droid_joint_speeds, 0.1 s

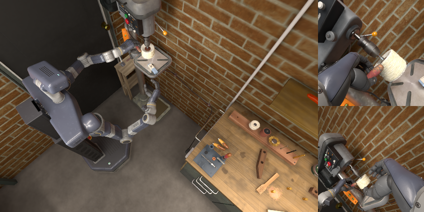R joints 35 31 -3 106 86 -67 30, 513 -211 275, 26 96 0, 91 -25 34, 40, tips 15 20 124, 21 75 125, 4 75 125, -13 75 122, -28 77 110. L joints 26 74 -60 95 10 -67 41, 665 94 257, 72 7 -69, -69 20 -70, 18, tips 16 -32 124, 22 -65 125, 4 -65 125, -12 -60 120, -27 -61 109. Torso joints 519. Base. Camera 126 -747 1295, 29 33 -90, 73 -68 -1

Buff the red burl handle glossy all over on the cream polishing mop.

[0.00, 0.00, 0.00, 0.00, 0.00, 0.00, 0.00, 0.58, 0.000, 0.000, 0.000, 0.000, 0.000, 0.000, 0.000, 0.000, 0.000, 0.000, 0.000, 0.000, 0.000, 0.000, 0.000, 0.04, -0.01, 0.01, 0.12, -0.01, -0.12, 0.00, 0.97, 0.000, 0.000, 0.000, 0.000, 0.000, 0.000, 0.000, 0.000, 0.000, 0.000, 0.000, 0.000, 0.000, 0.000, 0.000, 0.000, 0.000, 0.000, 0.00]
